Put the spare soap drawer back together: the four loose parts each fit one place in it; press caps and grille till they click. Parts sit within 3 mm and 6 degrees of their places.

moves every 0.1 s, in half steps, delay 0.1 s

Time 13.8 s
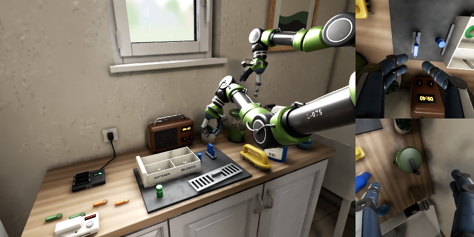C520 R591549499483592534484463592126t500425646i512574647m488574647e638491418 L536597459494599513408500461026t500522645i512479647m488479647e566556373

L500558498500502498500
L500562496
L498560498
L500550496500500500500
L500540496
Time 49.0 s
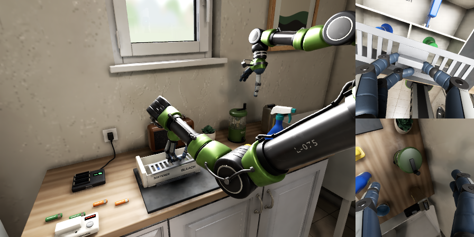C520 R591549498483592534484463592126t500425646i512574647m488574647e638490417 L495605422501600500583499555024t500520643i512465648m488493641e534569347

hold
hold
hold
L501500510502498506500
L497502518503498510500
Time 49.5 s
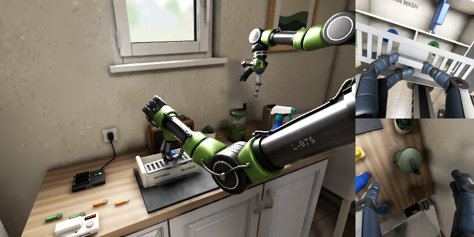C520 R591549498483592534484463592126t500425646i512574647m488574647e638490417 L492605422500600500584500555024t500520643i512465648m488493641e533568348

L495506522503498512500
L495508520503500510500t500480492i500533490m500501500
L497510510
L496510504
L498510498
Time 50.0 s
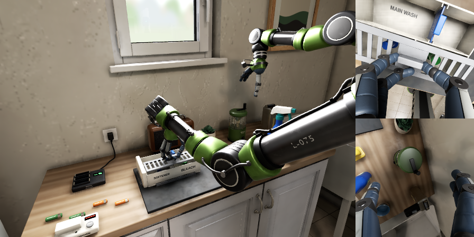C520 R591549498483592534484463592126t500425646i512574647m488574647e638490417 L491607426494600501583504556023t500519643i512465648m488493641e533567349

L498510496
L498512496
L498514496
hold
L500506496
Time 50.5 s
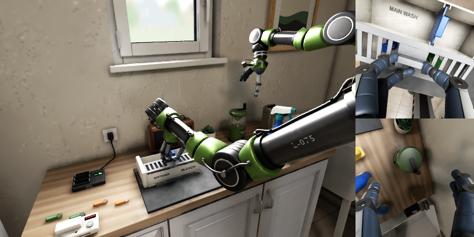C520 R592549498483592534484463592126t500425646i512574647m488574647e638490417 L490609426494600501583504556023t500519643i512465648m488493641e533567349

L500502496500500500500
hold
hold
hold
hold
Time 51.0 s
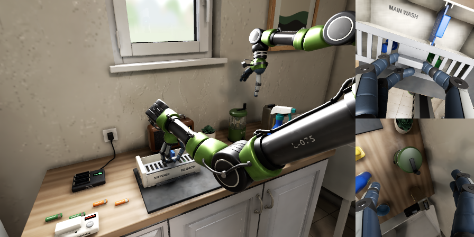C520 R592549498483592534484463592126t500425646i512574647m488574647e638490417 L490610426494600501583505556023t500519643i512465648m488493641e534567349

hold
L500508496
L500516496
L500524496
L500532496
L498538496
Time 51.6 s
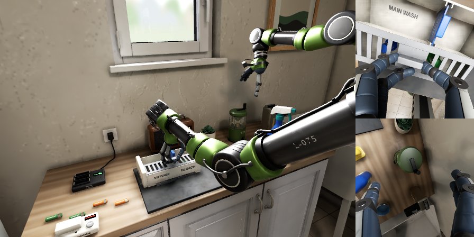C520 R592549498483592534484463592126t500425646i512574647m488574647e638490417 L491610426493600502583505556023t500519643i512464648m488493641e534567349

L498544496
hold
hold
L496528494
L496514494
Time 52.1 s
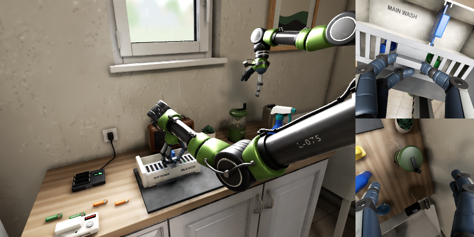C520 R593549497483592534484463592126t500425646i512574647m488574647e638491418 L491611426492600502583505556022t500517641i512462648m488493641e534567349

L496502494
L496492494
L496490494
hold
hold
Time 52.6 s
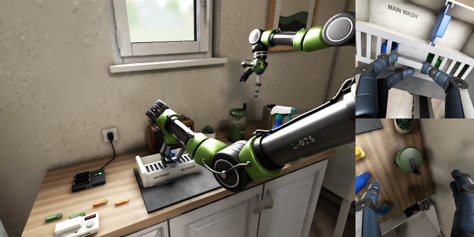C520 R591549499483593534484463592126t500425646i512574647m488574647e638490418 L490610426494600501583505556023t500519643i512464648m488493641e534568349

hold
hold
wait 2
L500498496t500490496i500517497
L500500496t500499500i500500501
Lt500502500i500498500m500498500
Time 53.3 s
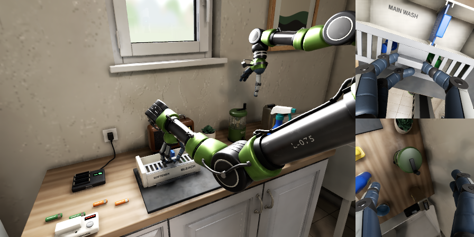C520 R591549498483592534484463592126t500425646i512574647m488574647e638489417 L490610426494600501583504556023t500519643i512464648m488493641e533567349

Lt500502500i500497500m500497500
Lt500502500i500496500m500495501
L502496498t500509501i500493499m500485503
L502482498t500518502i500490499m500475505
L502464498502498500500t500518501i500494498m500476504
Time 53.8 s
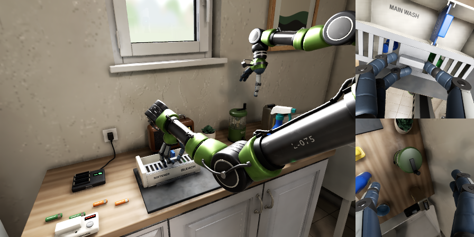C520 R591549498483592534484463592126t500425646i512574647m488574647e638490417 L490610425494600501583504556038t500527644i512459648m488484643e533567349

L504434496508494501500t500511501i500500499m500482503
L507412491516490503500t500503500i500504499m500490501
L519396477518488503500i500505500
L529396458518488503500i500504500
L542410439516488503500
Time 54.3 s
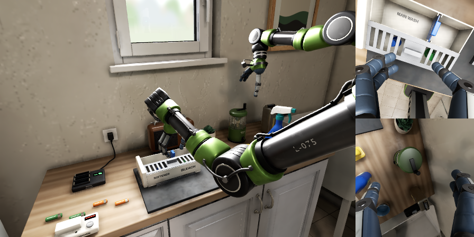C520 R591549498483592534484463592126t500425646i512574647m488574647e638490417 L491595424492599509580501560063t500540645i512459647m488462646e534569347

L547430429514490503500m500499500
L546452433512492501500
L537468445510494499500
L524482466
hold
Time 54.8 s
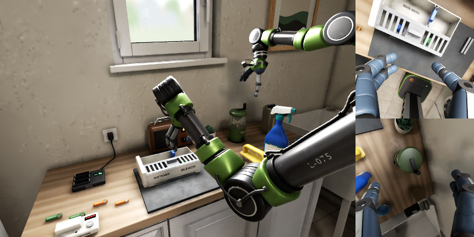C520 R591549498483592534484463592126t500425646i512574647m488574647e638490418 L499583412490598518576496565063t500540645i512460647m488461646e539577338

hold
hold
hold
hold
hold
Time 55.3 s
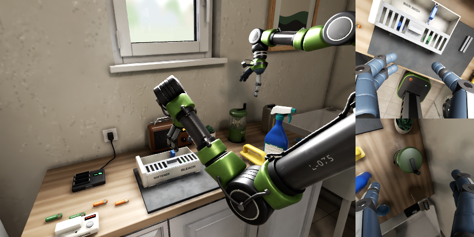C520 R591549498483592534484463592126t500425646i512574647m488574647e638490418 L500583411490598518576495565063t500540645i512460647m488461646e540578337

hold
hold
hold
hold
hold
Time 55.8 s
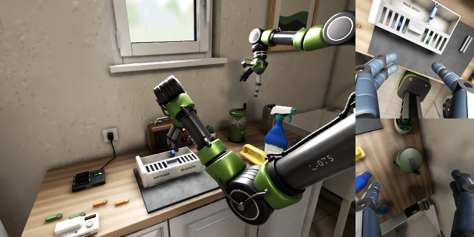C520 R591549498483592534484463592126t500425646i512574647m488574647e638490418 L500583411490598518576495565063t500540645i512460647m488461646e540578337

done
